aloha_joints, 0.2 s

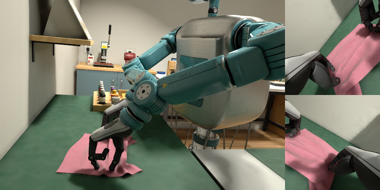R joints 63 -1 -86 86 17 -92 109, 479 83 815, 5 19 -98, 93 -37 -2, 0, tips 16 50 122, 16 65 125, 7 45 63. L joints 89 53 -112 98 44 -35 51, 547 259 815, 3 6 -100, -93 36 0, 13, tips 15 -27 124, 16 -66 125, 6 -44 73. Torso joints 287. Base. Camera 670 761 1131, -38 -90 -22, -93 37 9
[1.561, 0.925, -1.957, 1.719, 0.774, -0.608, 0.888, 0.14, 0.015, -0.027, 0.124, 0.016, -0.066, 0.125, 0.006, -0.044, 0.073, 1.093, -0.022, -1.493, 1.494, 0.293, -1.607, 1.903, 0.00, 0.016, 0.050, 0.122, 0.016, 0.065, 0.125, 0.007, 0.045, 0.063, 0.287, 0.000, 0.000, 0.000]

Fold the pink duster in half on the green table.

[1.557, 0.925, -1.956, 1.717, 0.768, -0.606, 0.891, 0.22, 0.015, -0.021, 0.125, 0.015, -0.071, 0.126, 0.006, -0.044, 0.074, 1.093, -0.021, -1.493, 1.494, 0.293, -1.607, 1.903, 0.00, 0.018, 0.062, 0.116, 0.018, 0.049, 0.120, 0.007, 0.044, 0.063, 0.287, 0.000, 0.000, 0.000]
